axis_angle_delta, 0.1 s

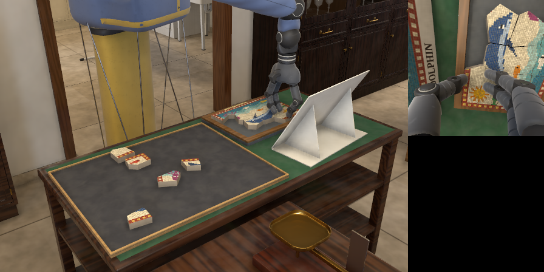R 811 -180 54, 0 0 -100, -97 24 0, 34, tips 0 -29 177, 15 27 178, -15 27 178. Camera 1422 -1536 710, -51 73 -46, 82 57 -2

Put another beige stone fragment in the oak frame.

position: 0.0 0.0 0.4; gripper: 3.6; thumb: 0.0 -0.2 0.0; index: 0.0 0.2 0.0; middle: 0.0 0.2 0.0
